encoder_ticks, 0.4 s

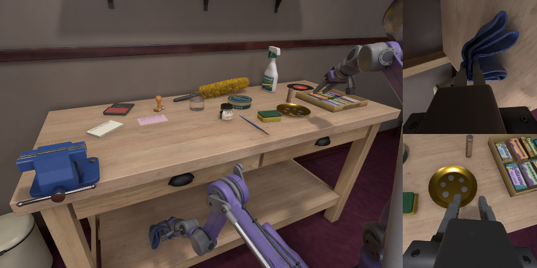R joints 41 -15 51 26 37 -24, 412 -426 1019, 62 -33 -71, -47 -88 0, 32. L joints 6 54 149 -18 25 -66, 631 286 376, 76 22 -60, -58 -17 -80, 9. Torso joints 8. Camera -99 538 1307, 74 -48 -47, -54 -84 1
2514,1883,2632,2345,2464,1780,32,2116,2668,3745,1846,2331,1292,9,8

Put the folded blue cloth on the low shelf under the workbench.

2514,1883,2632,2344,2464,1780,32,2169,2691,3790,2110,2333,981,4,8
